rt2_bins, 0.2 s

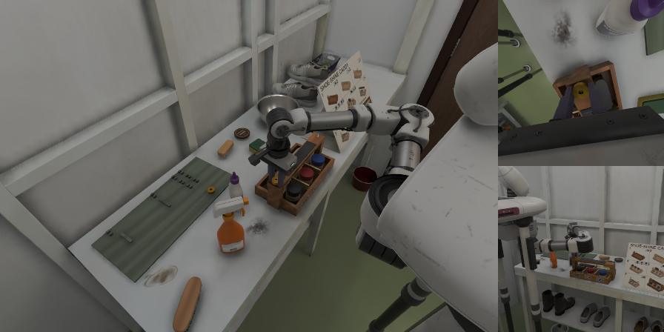R 599 -65 135, 0 0 -100, 100 6 0, 27. Base. Camera 205 398 795, 53 -47 -70, -68 -73 -3

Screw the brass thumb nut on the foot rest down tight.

0 128 128 128 129 128 49 255 128 128 128
